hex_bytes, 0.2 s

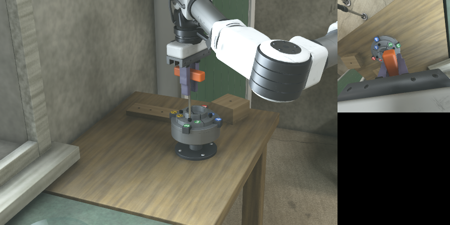R 36 496 1186, 0 100 0, -63 0 -77, 19. Base. Camera 687, -1 43 90, 100 3 0

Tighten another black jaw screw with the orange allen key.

8008007F77FD80128DFFF800800800
